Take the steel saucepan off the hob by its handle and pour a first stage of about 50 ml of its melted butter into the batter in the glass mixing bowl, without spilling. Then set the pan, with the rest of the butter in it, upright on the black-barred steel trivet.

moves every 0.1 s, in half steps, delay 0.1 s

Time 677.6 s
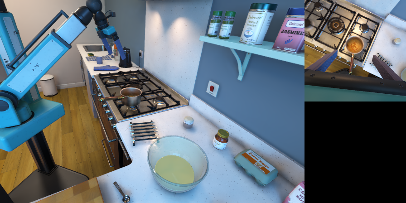C530 R451560487529591529571500429128e414512459

R500540500e500540500
R502534500e500534500
R500536500e500536500
R500538500e500538500
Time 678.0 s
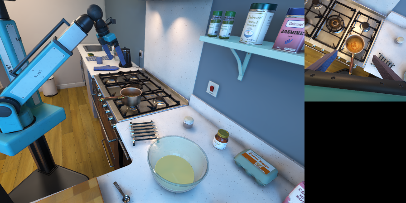C530 R451568487529591529571500429128e414520459

R500540500e500540500
R502540500e500540500
R500538500e500540500
R500542498e500542498
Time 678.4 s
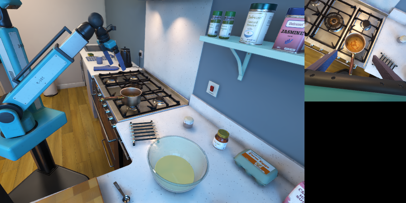C530 R451577487529591529571500429128e414528459

R500546498e500546498
R500544500e500544500
R500538500e500538500
R500532500e500534502
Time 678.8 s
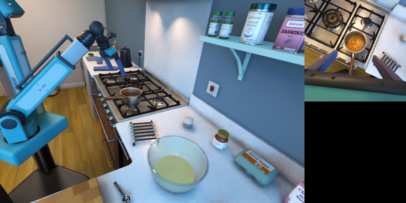C530 R450587487529591529571500429128e414539459

R502538500e500538500
R500544500e500544500
R500546500e500546500
R500546500e500546500
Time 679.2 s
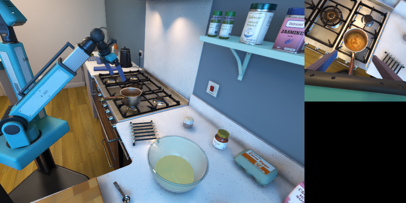C530 R450594487529591529571500429128e414546459

R500546500e500546500
R500544500e500544500
R500538500e500540500
R502542500e500542500
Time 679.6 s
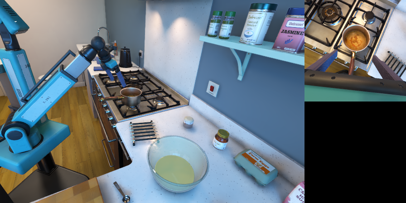C530 R450604487529591529571500429128e414555459

R500544500e500544500
R500544500e500544500
R500540500e500540500
R500536500e500536500
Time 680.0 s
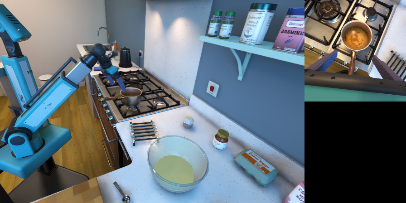C530 R450614487529591529571500429128e414566459

R500532500e500532500
R500528500e500530500
R502532500e502534500
R500534500e502536500
